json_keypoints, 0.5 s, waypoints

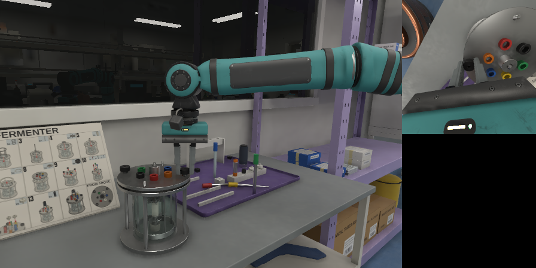R 569 453 992, -1 0 -100, 57 82 0, 23. Base. Camera 18 842 1212, 77 -61 -19, -62 -78 2
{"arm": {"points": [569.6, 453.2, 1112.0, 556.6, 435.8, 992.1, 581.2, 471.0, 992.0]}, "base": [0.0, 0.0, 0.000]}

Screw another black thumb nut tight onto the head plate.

{"arm": {"points": [568.5, 453.8, 1112.0, 559.1, 456.5, 992.0, 578.6, 450.3, 992.1]}, "base": [0.0, -0.6, 0.000]}
